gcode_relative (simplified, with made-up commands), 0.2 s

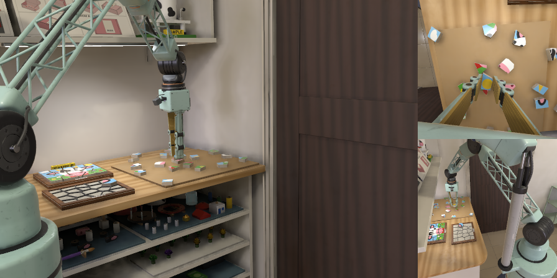R 794 463 75, 2 1 -100, 22 98 1, 32. Base. Camera -143 -883 425, 62 76 -18, 77 -64 -3

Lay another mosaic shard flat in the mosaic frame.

G91 G1 X-48.7 Y0.7 Z0.7 A0.1 B-0.3 C15.8 S0.0
